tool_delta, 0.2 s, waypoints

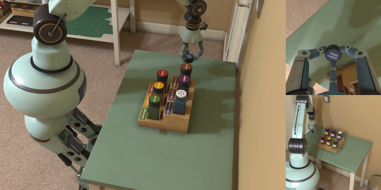R 208 872 1225, 0 100 0, 25 0 -97, 39, tips 0 -27 146, 23 13 146, -25 15 146. Base. Camera 954, 0 67 74, 100 0 0

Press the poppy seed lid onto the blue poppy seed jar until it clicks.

R461572430500499417486t500512495i483490492m516491493 B500500500
